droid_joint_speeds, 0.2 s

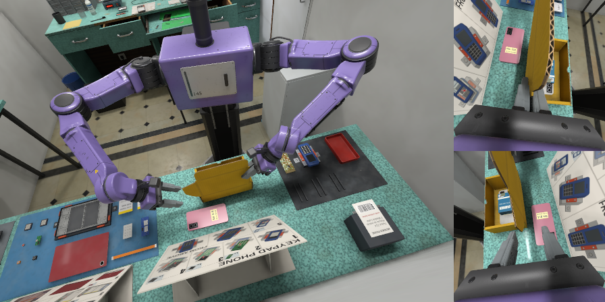R joints 100 54 70 93 114 74 -97, 515 -155 158, -11 63 -76, 98 18 0, 48. L joints 118 55 49 120 115 40 -56, 449 92 147, 8 -64 -77, -99 -12 0, 8. Torso joints 794. Base. Camera 806 66 821, -57 -4 -82, 7 99 -10

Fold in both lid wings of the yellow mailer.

[-0.10, -0.31, 0.04, -0.37, 0.07, 0.03, -0.08, 0.49, 0.00, 0.01, 0.00, 0.01, 0.00, 0.00, 0.00, 1.00, 0.000, 0.000, 0.000, 0.00]
